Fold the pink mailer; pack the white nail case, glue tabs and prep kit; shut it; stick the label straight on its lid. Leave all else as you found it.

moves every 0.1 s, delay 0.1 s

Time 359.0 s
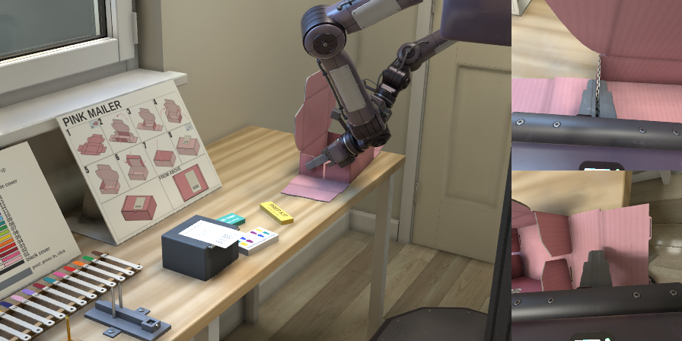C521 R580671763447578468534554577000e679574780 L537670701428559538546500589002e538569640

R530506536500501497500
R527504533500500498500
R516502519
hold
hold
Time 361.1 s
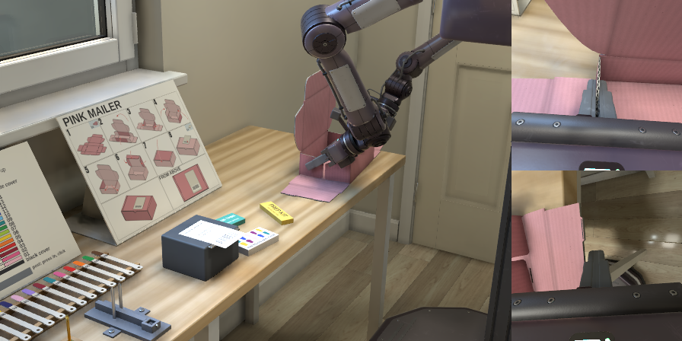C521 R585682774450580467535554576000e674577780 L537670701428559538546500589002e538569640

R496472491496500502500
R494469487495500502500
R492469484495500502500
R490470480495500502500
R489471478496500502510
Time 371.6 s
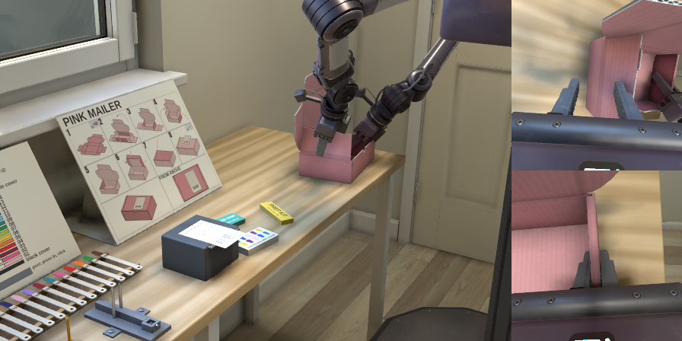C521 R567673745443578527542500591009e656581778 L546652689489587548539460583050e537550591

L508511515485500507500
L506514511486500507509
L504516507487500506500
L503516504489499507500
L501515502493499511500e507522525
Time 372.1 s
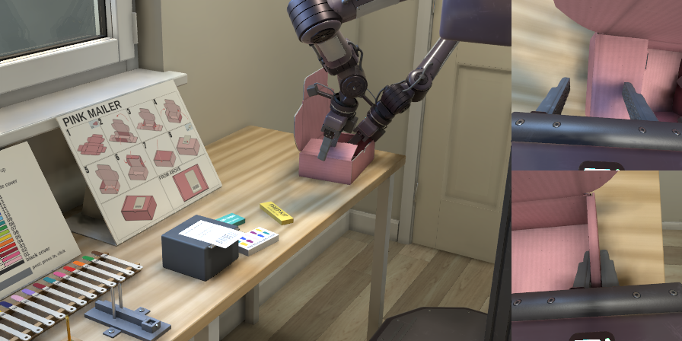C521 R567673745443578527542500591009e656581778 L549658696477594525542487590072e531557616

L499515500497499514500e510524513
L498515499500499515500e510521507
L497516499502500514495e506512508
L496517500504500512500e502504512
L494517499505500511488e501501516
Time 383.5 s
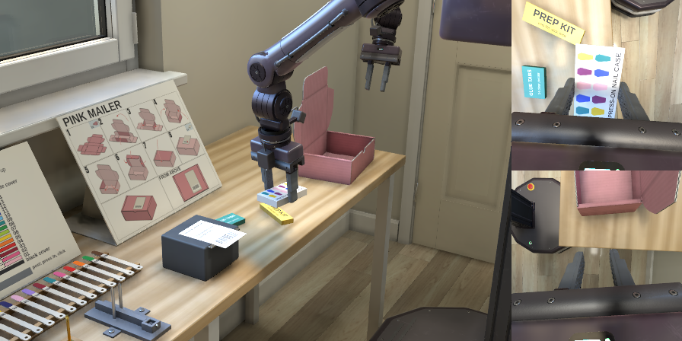C521 R589634765482591462409500542034e671544795 L517652612511599512573500432057e554536567

L528498556500495500500e481502517
L529499556501495500500
L528498555501495500500
L530499554500495499500
L529499555500495500500
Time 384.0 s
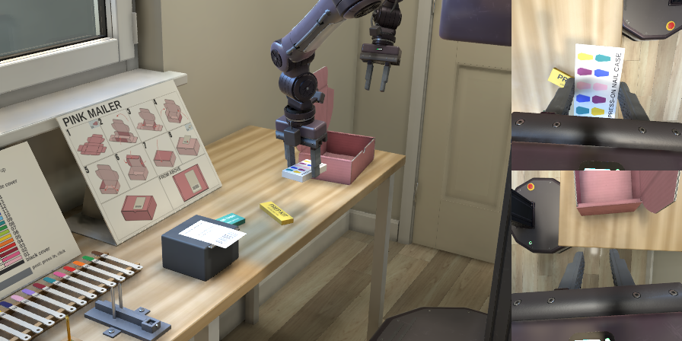C521 R589634765482591462409500542034e671544795 L531650642509599512579500439057e545538577

L528499556501495500500e475510543
L527499556501495500500
L525499556500495500500
L524499556500495500500
L522499557500495500500
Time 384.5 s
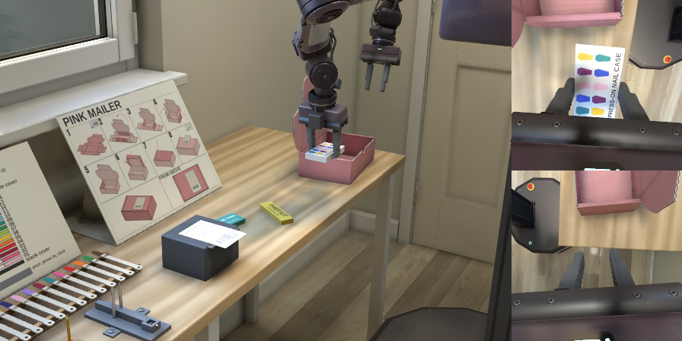C521 R589634765482591462409500542034e671544795 L546650674509599513585500447057e532544601

L521500558500495500500e494513561
L519500558501495500500e499510561
L518499558501495500500
L518499554500495500500
L512499532
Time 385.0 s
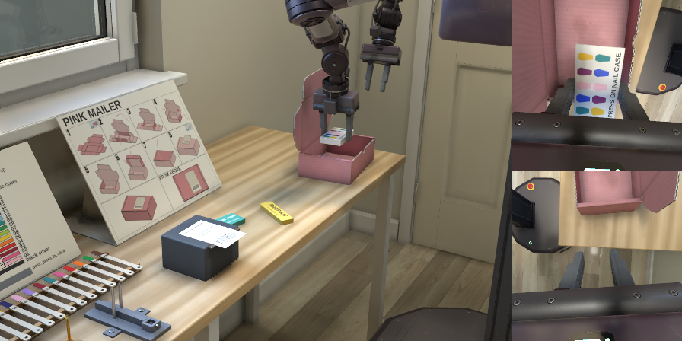C521 R589634765482591462409500542034e671544795 L557651707507599514589500455057e529552633

L504499509
hold
hold
hold
hold
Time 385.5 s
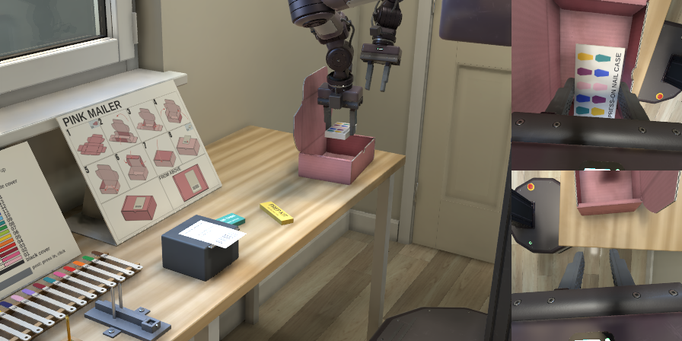C521 R589634765482591462409500542034e671544795 L559651715507599514591500458057e531553641

L500500499
L500500498
hold
hold
hold
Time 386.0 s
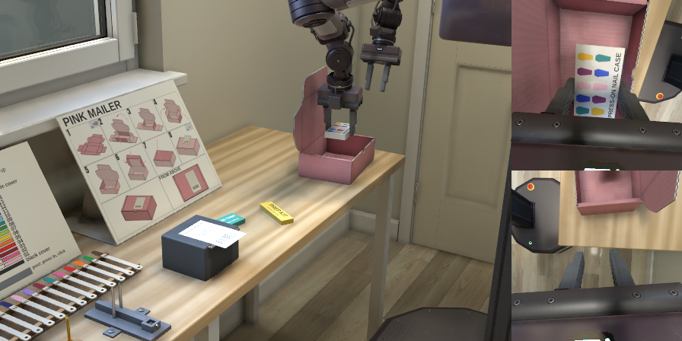C521 R589634765482591462409500542034e671544795 L559651715507599514591500458057e531553641

hold
L500520499
L500541499
L501548498e511522509
L500545498e512520509
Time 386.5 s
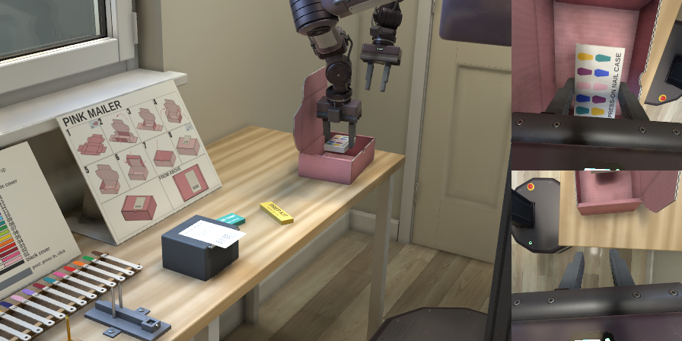C521 R589634765482591462409500542034e671544795 L559663715507599513591499457057e533558642

L500534498e510516507
L501521498501500501515
L501509499
L500502499
hold
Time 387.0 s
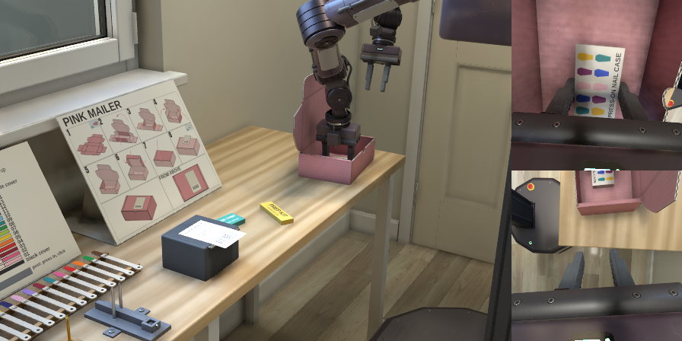C521 R589634765482591462409500542034e671544795 L559676715506599514591500457060e537565645

hold
hold
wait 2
L501478499
L501457499
L499450497500500500500
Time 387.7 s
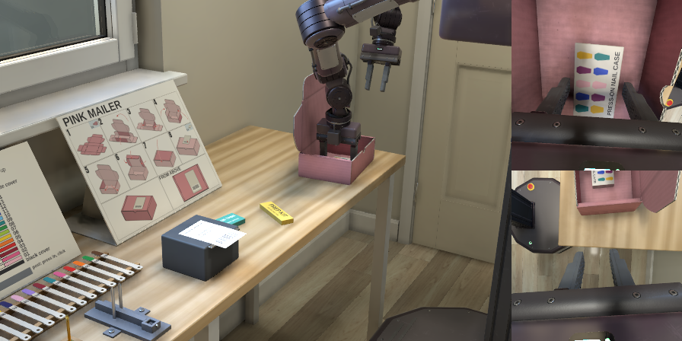C521 R589634765482591462409500542034e671544795 L560672715507599514591500457072e536564644

L497453491e487474489
L491465473500502500500
L486480454500504500500
L483490441500506499500
L480495436500506499500
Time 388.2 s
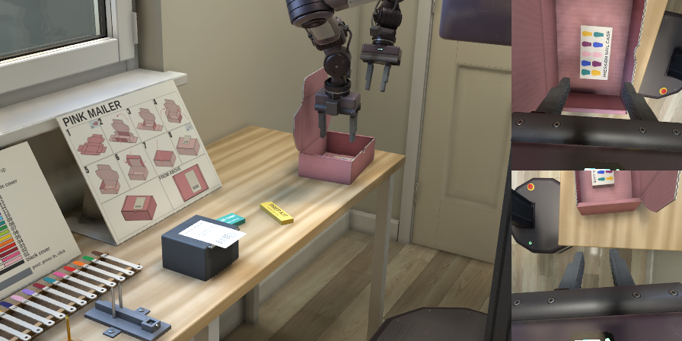C521 R589634765482591461409500542034e671544795 L556652704507599514589500455072e529552630

L476498436500506500500e504484442
L472499439499506500500e508482446
L464499446500506500500e512485453
L457499450500505500500e513486461
L452499454500505500500
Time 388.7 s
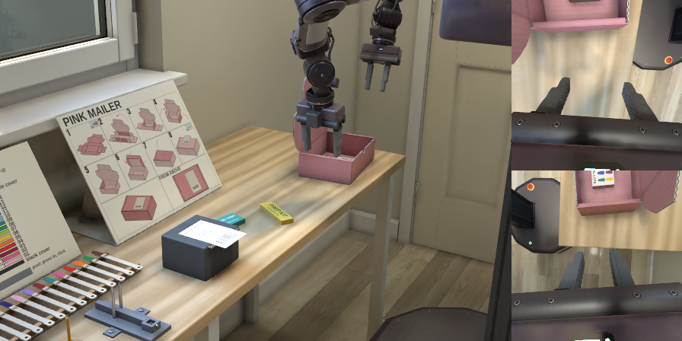C521 R589634765482591462409500542034e671544795 L541650671509599513583500445072e533543598

L449500457500506500500
L448500458499506500500
L448499458499505500500
L448499459500505500500
L449500459500505501500e497496505
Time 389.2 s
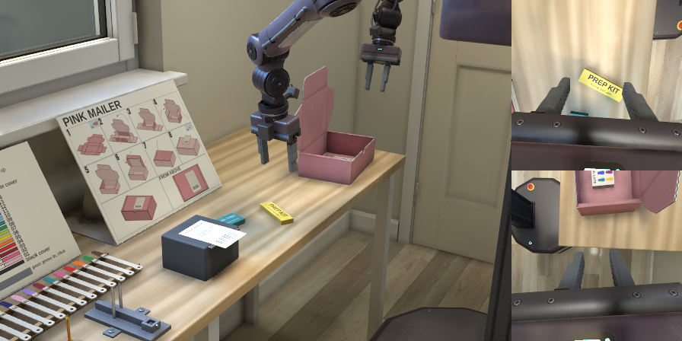C521 R589634765482591462409500542034e671544795 L513650646511599512577499436072e538539586

L452502461500505501500
L457506465500504501500
L470520474499503500500
L481533484499502500500
L492540493500501501500
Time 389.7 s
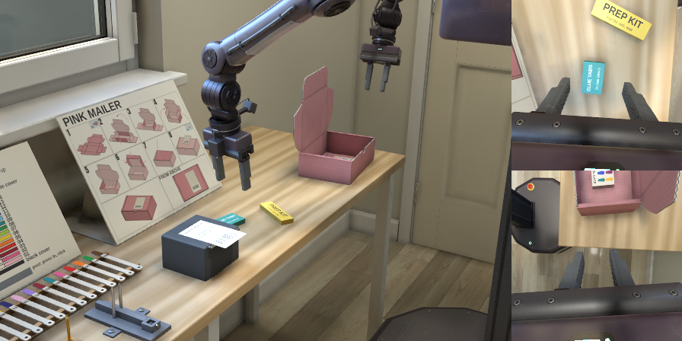C521 R589634765482591462409500542034e671544795 L488655627512599511572499430072e535540592

L499540498
L502525500
hold
hold
hold
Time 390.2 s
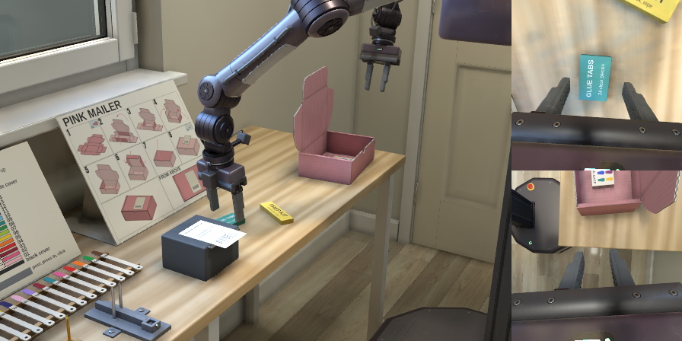C521 R589634765482591462409500542034e671544795 L486670625511599511571500429072e533550601

hold
hold
L501499501
hold
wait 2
L501505500
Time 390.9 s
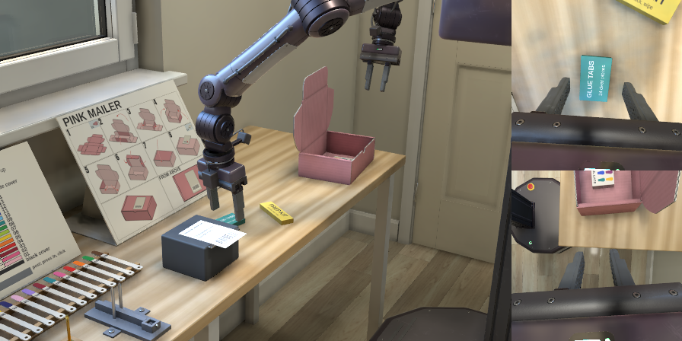C521 R589634765482591462409500542034e671544795 L486670625511599511571500430072e533550601

L501511500
L501514501
L500513501
L501507500
hold
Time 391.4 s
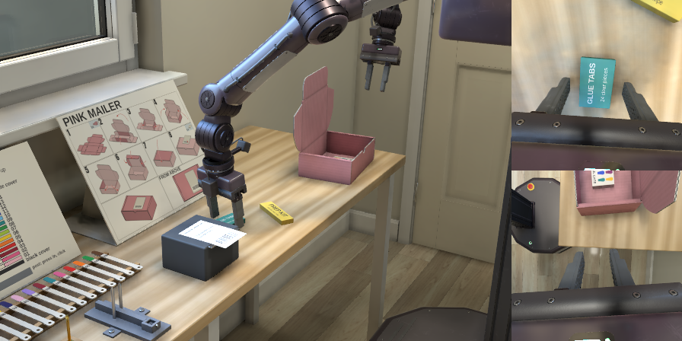C521 R589634765482591462409500542034e671544795 L486676625511599511571500430072e533555605

hold
L501499499500500500467
hold
hold
hold
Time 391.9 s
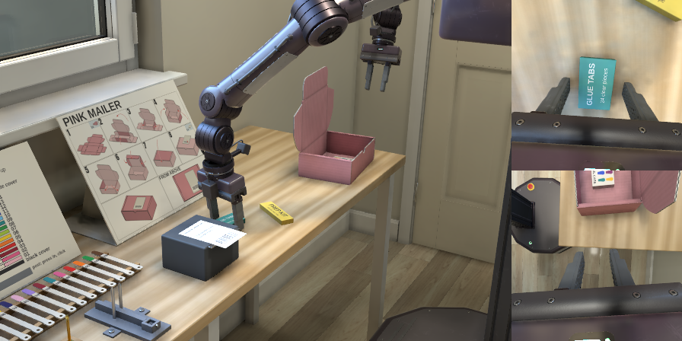C521 R589634765482591462409500542034e671544795 L486677625511599511571500430068e533555605

hold
hold
hold
hold
L501479500
L501459500
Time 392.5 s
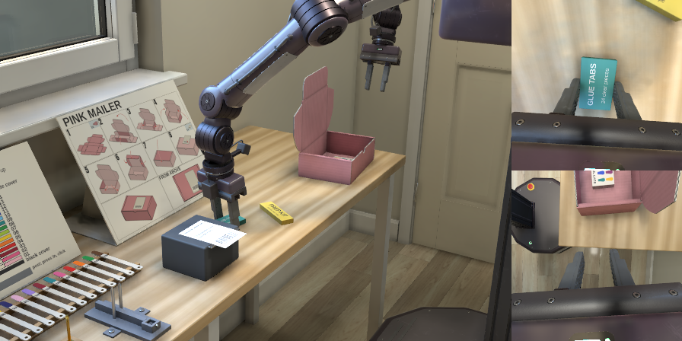C521 R589634765482591462409500542034e671544795 L486677625511599511571500430044e533555605

L502452500e499467478
L505454502
L515462511500499499500
L527472521500497499500
L539484530500496500500
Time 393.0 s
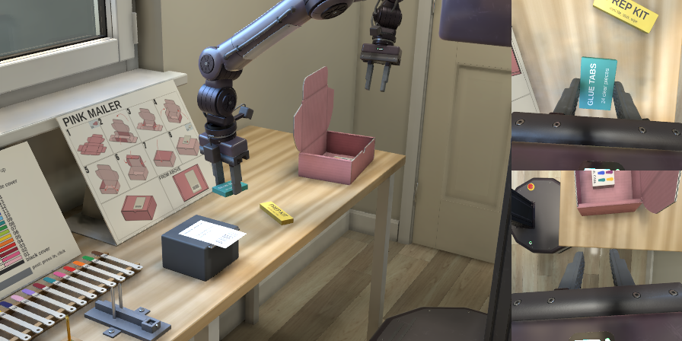C521 R589634765482591462409500542034e671544795 L488654627511599511572500430044e535540592

L547494536500496500500
L551499538500495500500
L550499538500495500500e499501502
L550499538500495499500e495501509
L550499539500495499500
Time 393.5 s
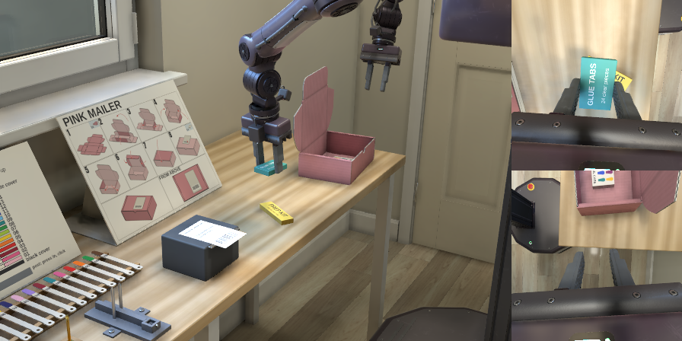C521 R589634765482591462409500542034e671544795 L513650647509599512577500437044e538538586

L550499539501495500500
L549499539501496500500
L546499541500495500500e487510532
L542500545500495500500e486512540
L536500550500495499500e487513550
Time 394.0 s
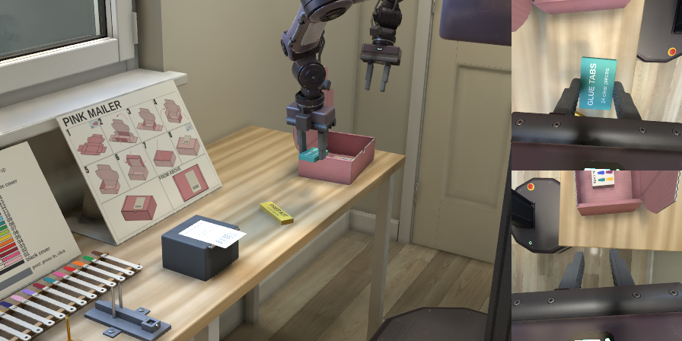C521 R589634765482591462409500542034e671544795 L539650669509599513583500444044e533543597

L529500554500495499500
L523500557500495500500
L521500558501494500500
L519499558501494500500e505511559
L518499553500495500500e509509556
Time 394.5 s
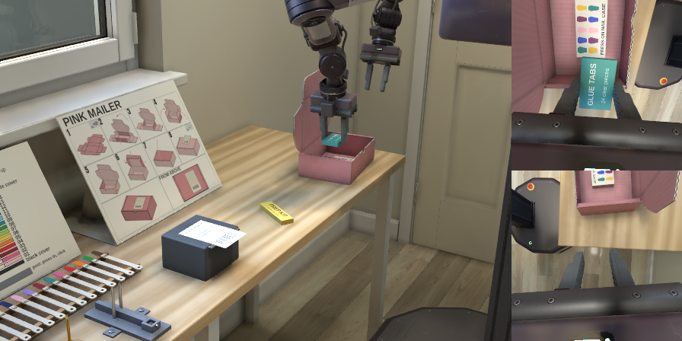C521 R589634765482591462409500542034e671544795 L555651700508599514588499453044e529551626

L511499533e507504535
L504500509e503502511
hold
hold
hold
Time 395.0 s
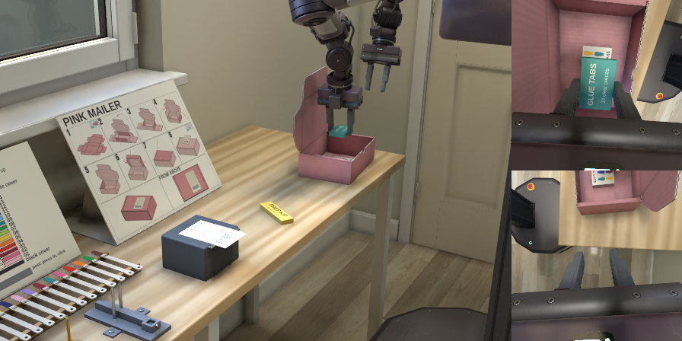C521 R589634765482591462409500542034e671544795 L559651715507599514590499457044e531553641

hold
L501499500500500501500
L500500498
hold
hold
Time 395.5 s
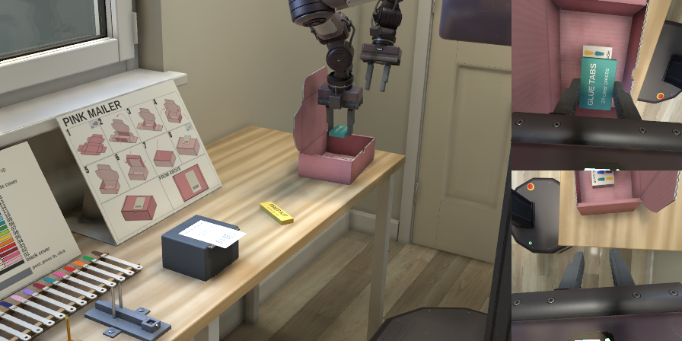C521 R589634765482591462409500542034e671544795 L559651715507599514590500457044e531553641

hold
hold
L501517500
L500535499
L500541498
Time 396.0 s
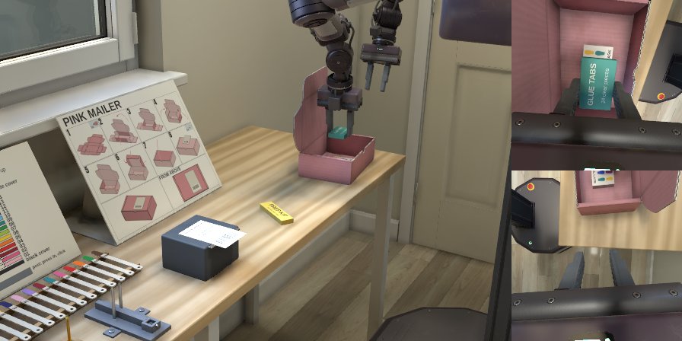C521 R589634765482591462409500542034e671544795 L559654715507599514590500457044e532555642

L500536499
L501527499
L501517499501500500515e505507505
L500508499e502502504
hold
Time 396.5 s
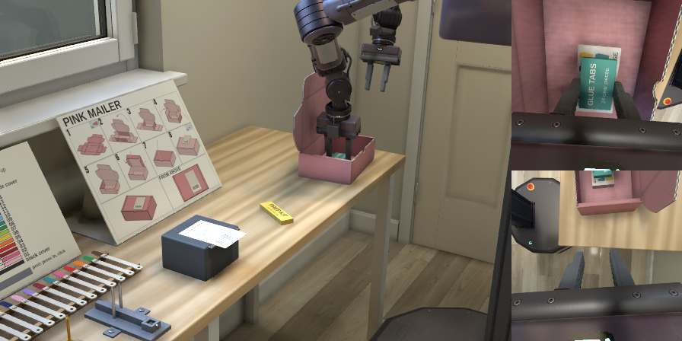C521 R589634765482591462409500542034e671544795 L559671715507599514590500457044e536563644

hold
hold
hold
hold
L501479499
L500459498500499500500
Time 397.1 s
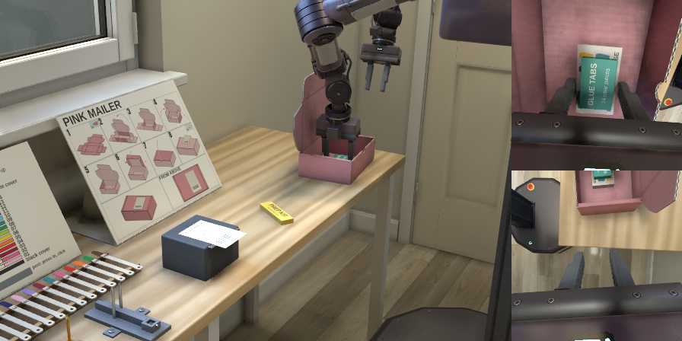C521 R589634765482591462409500542034e671544795 L559672715507599514590500457059e536563644

L498454492500497500500
L495459483500495500500e488479481
L489473465500490500500e489483465
L484488449500485500500e492489449
L481496439500482500500
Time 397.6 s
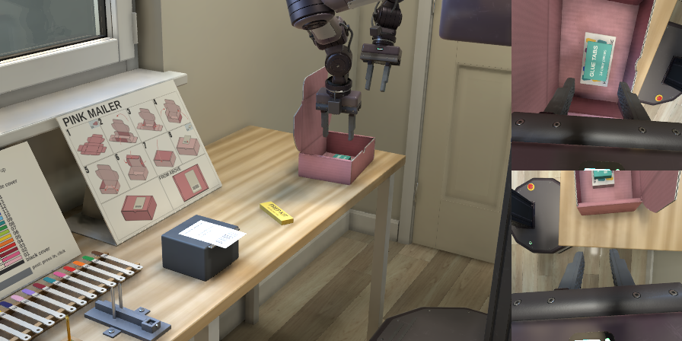C521 R589634765482591461409500542034e671544795 L557652708505599515594500466059e530553633

L479497438500481500500
L477498439500481499500
L474499442499482499500
L467499446499482500500e516484451
L462499448500481500500e519483456
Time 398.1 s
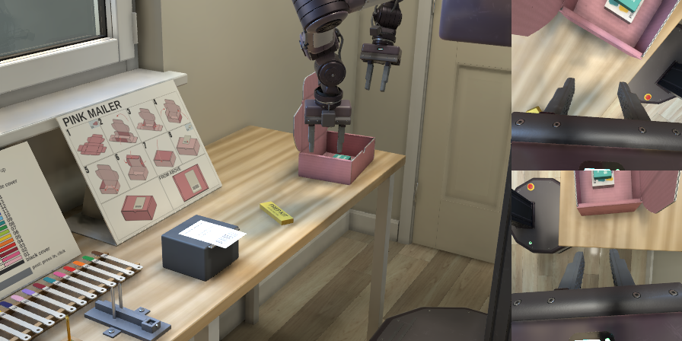C521 R589634765482591462409500542034e671544795 L544650674500599516600500500059e534548597

L459499450500481500500
L459501451500482500500
L461504455500484500500
L466508461500486500500
L476521473500490501500
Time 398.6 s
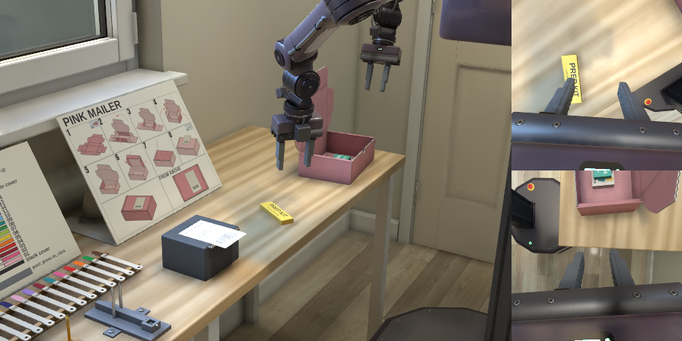C521 R589634765482591462409500542034e671544795 L522651647495599515594499534059e545541577

L486533484500494501500
L495539493500497500500
L499538498e488516520
L501523500
L501506500500500501500
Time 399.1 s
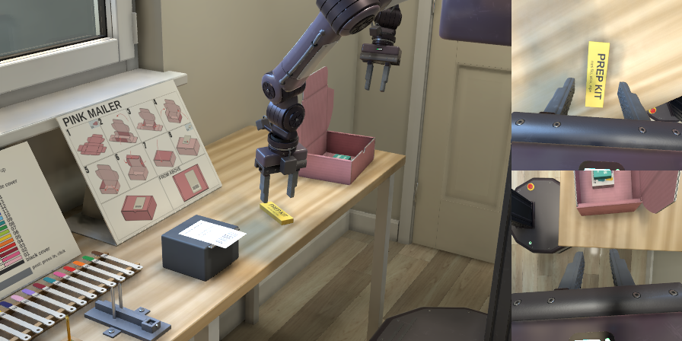C521 R589634765482591462409500542034e671544795 L515669639494599514589499545059e543546581

hold
hold
hold
hold
L500506500
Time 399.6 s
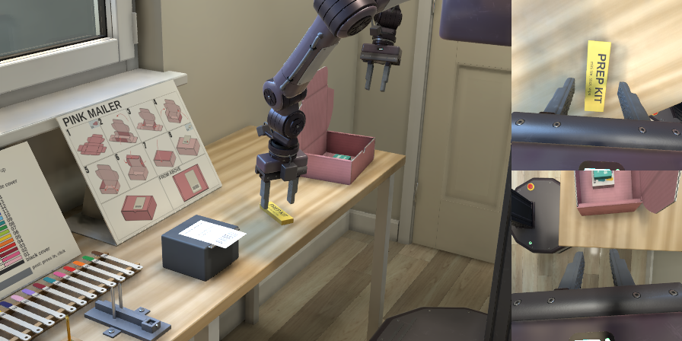C521 R589634765482591462409500542034e671544795 L515670639493599514589500545059e542547582

L501512499
L501514499
L501512499
L501507499
L501502499
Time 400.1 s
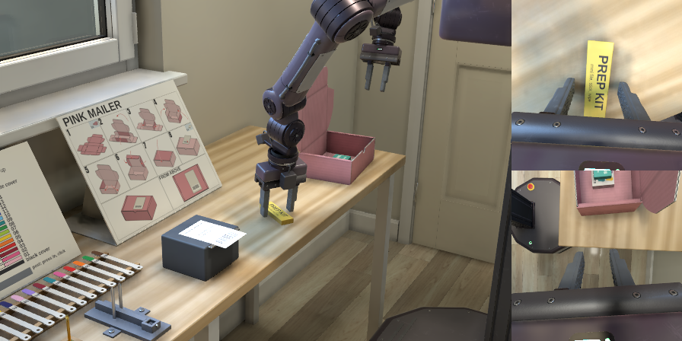C521 R589634765482591462409500542034e671544795 L515676639493599514589500545059e541550584

hold
L500499500500500500467
hold
hold
hold
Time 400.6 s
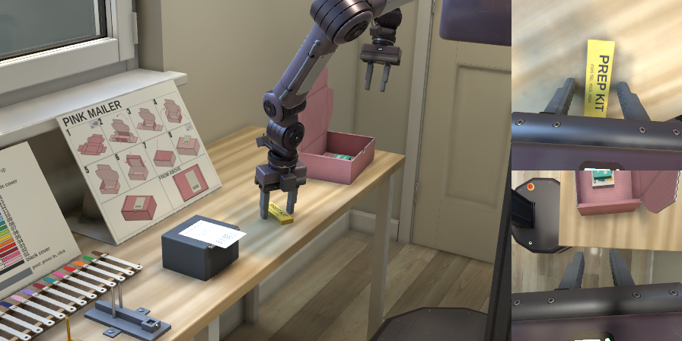C521 R589634765482591462409500542034e671544795 L515677638493599514589500545059e541550585

hold
hold
hold
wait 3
L501480499
L501461499
